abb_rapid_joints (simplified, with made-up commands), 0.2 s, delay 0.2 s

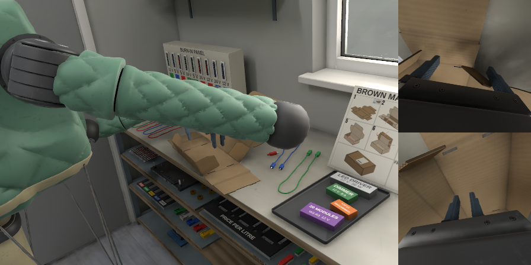R joints 64 34 -88 106 -116 73 3, 690 -19 65, 7 16 -98, -94 34 -1, 24. L joints 28 26 -31 95 55 -101 107, 746 161 36, -11 -31 -95, 94 -33 0, 110. Torso joints 779. Base. Camera -111 -1029 699, 53 75 -41, 77 -62 -13
T_ROB_R: MoveAbsJ [64.2,34.3,-88.5,106.4,-115.6,73.4,3.0], v10, fine, tool0;
T_ROB_R: g_MoveTo 23.7;
T_ROB_L: MoveAbsJ [28.3,25.6,-30.8,95.2,55.2,-101.4,106.6], v10, fine, tool0;
T_ROB_L: g_MoveTo 110.0;
Set_torso [779.1];
Set_base [0.0,0.0,0.0];

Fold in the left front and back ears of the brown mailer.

T_ROB_R: MoveAbsJ [64.2,34.3,-88.5,106.4,-115.6,73.4,3.1], v10, fine, tool0;
T_ROB_L: MoveAbsJ [31.0,29.8,-30.8,92.1,52.7,-101.9,101.9], v300, fine, tool0;
T_ROB_L: g_MoveTo 46.9;
Set_base [-0.1,0.2,0.0];
